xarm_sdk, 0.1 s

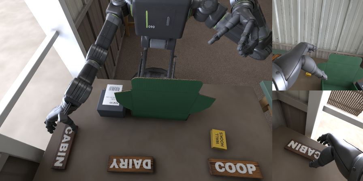R 741 -314 70, 35 2 -94, 16 -99 4, 84, tips 15 -3 125, 21 97 126, 4 97 125, -12 97 122, -28 96 107. L 441 239 329, 64 -53 -55, -76 -49 -42, 96, tips 15 12 123, 21 -106 124, 4 -106 125, -13 -107 122, -28 -104 102. Base. Camera 874 49 649, -54 -15 -83, -20 98 -5
right.set_servo_cartesian([740.8, -313.6, 69.8, 177.8, -20.4, 10.0])
right.set_gripper_position(747)
right.move_thumb(15.0, -2.7, 124.5)
right.move_index(21.0, 96.8, 125.7)
right.move_middle(4.0, 96.5, 125.3)
right.move_ring(-12.5, 96.8, 121.7)
right.move_little(-27.8, 95.9, 106.6)
left.set_servo_cartesian([441.3, 239.3, 328.9, -142.7, -46.1, -86.2])
left.set_gripper_position(850)
left.move_thumb(15.0, 11.9, 123.1)
left.move_index(21.1, -105.6, 124.2)
left.move_middle(4.0, -106.2, 125.3)
left.move_ring(-12.6, -106.9, 121.5)
left.move_little(-28.2, -104.4, 102.2)
base.move(0.0, 0.0, 0.0)

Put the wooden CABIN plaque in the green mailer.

right.set_servo_cartesian([743.0, -314.6, 67.7, 177.0, -20.1, 9.3])
right.set_gripper_position(746)
right.move_thumb(15.2, -2.8, 125.2)
right.move_index(21.0, 97.3, 125.4)
right.move_middle(4.0, 96.7, 125.3)
right.move_ring(-12.5, 96.7, 121.7)
right.move_little(-28.2, 97.6, 106.4)
left.set_servo_cartesian([441.3, 239.2, 328.9, -142.6, -46.1, -86.3])
